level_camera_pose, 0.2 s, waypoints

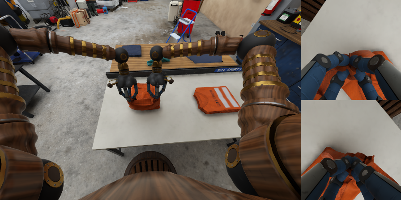R 48 577 436, 4 94 -34, -100 2 -5, 5, tips 0 -7 180, 6 4 182, -6 18 179, -17 0 175. L -149 577 417, 4 94 -34, -100 2 -5, 5, tips 0 9 179, 14 -3 179, -1 -15 176, -16 -1 175. Base. Head -5 55. Camera 815, 0 82 57, 100 0 0
R512644359504594466400502495005t500500500i500500500m500500500r500500500 L463644354504594466400502495005t500500500i500500500m500500500r500500500 B500500500 E500500

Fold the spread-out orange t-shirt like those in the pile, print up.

R511643377504594466400502495001t500533475i449496459m506457466r535500473 L462643372504594466400502495001t500469477i456503464m501536472r533500475 E499500
